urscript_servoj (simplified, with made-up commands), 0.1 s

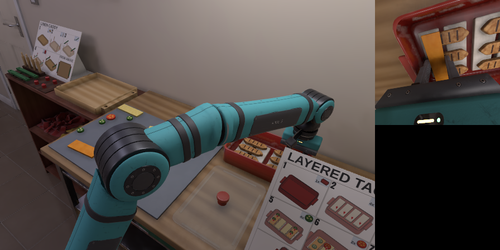R joints 5 21 76 0 82 -26, 873 -64 45, 1 0 -100, -37 93 0, 36. Camera 208 -360 620, 48 67 -57, 82 -56 3
servoj([0.0790, 0.3740, 1.3216, 0.0012, 1.4361, -0.4562])
rq_move(172)

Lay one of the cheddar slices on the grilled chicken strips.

servoj([0.0799, 0.3747, 1.3214, 0.0014, 1.4367, -0.4571])
rq_move(142)
